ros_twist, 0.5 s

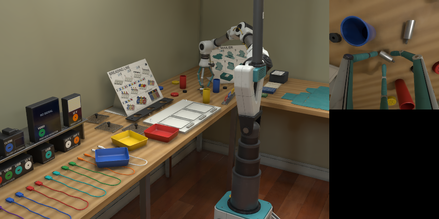R 578 -585 894, 0 0 -100, 75 66 0, 45, tips 0 -29 200, 25 14 200, -25 14 200. Base. Camera -685 2014 1794, 49 -80 -35, -85 -53 0

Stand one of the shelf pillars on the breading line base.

twist: {linear: {x: 0.000, y: 0.000, z: -0.040}, angular: {x: 0.00, y: 0.01, z: 0.00}}
gripper: {position: 0.046}
thumb: {thumb_x: 0.000, thumb_y: 0.000, thumb_z: 0.000}
index: {index_x: 0.000, index_y: 0.000, index_z: 0.000}
middle: {middle_x: 0.000, middle_y: 0.000, middle_z: 0.000}
cmd_vel: {linear: {x: 0.000, y: 0.000}, angular: {z: 0.000}}
